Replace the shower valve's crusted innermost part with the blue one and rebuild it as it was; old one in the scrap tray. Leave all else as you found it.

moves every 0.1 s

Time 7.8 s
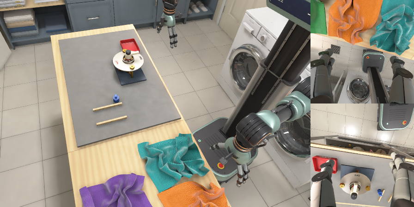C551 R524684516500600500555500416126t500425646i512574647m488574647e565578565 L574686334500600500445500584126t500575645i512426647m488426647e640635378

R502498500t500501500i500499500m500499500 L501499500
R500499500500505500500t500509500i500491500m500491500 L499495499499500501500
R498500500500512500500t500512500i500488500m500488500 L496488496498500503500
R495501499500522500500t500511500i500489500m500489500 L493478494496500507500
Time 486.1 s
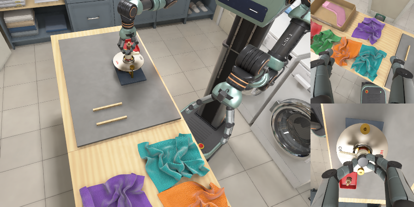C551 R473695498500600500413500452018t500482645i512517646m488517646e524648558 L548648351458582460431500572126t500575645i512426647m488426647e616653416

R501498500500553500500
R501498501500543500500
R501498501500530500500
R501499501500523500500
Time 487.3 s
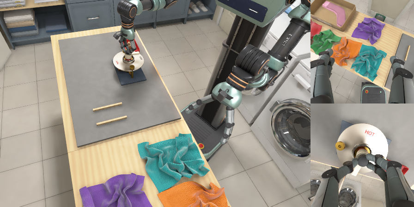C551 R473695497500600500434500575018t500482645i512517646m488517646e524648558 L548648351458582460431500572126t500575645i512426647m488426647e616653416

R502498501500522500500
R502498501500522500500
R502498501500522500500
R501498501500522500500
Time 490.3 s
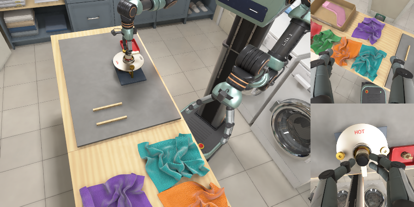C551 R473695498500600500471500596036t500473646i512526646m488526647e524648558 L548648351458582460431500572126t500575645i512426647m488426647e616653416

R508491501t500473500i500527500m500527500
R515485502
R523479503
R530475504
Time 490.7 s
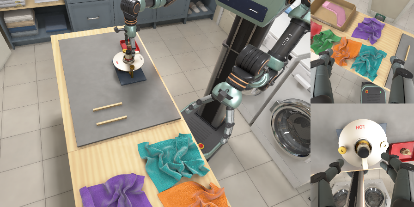C551 R478689498499600500471499596087t500447646i512551647m488551647e524646562 L548648351458582460431500572126t500575645i512426647m488426647e616653416

R535473504
R537473504
R536473504
R533474504
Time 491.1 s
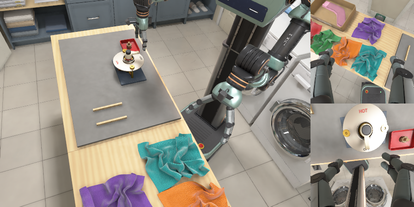C551 R492679499499600500471499596090t500446646i512553646m488552647e524641569 L548648351458581460431500572126t500575645i512426647m488426647e616653416

R527477503500500499500
R519483503
R510490502
R504496501
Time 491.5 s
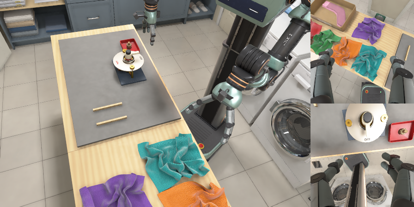C551 R500672500500600500471500596090t500446646i512553646m488552647e522637573 L548648351458581460431500572126t500575645i512426647m488426647e616653416

hold
R501499500
hold
hold
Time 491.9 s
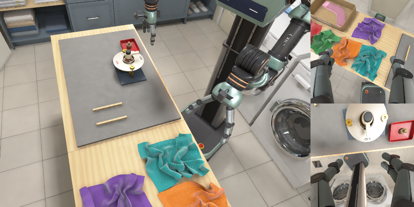C551 R500672500500600500471500596090t500446646i512553646m488552647e522638572 L548648351458582460431500572126t500575645i512426647m488426647e616653416

hold
hold
hold
hold
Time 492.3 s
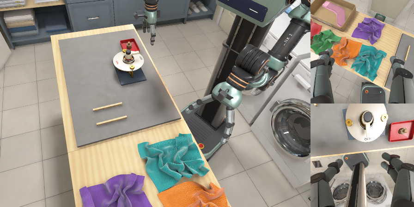C551 R500672500500600500471500596090t500446646i512553646m488552647e522638572 L548648351458581460431500572126t500575645i512426647m488426647e616653416

done
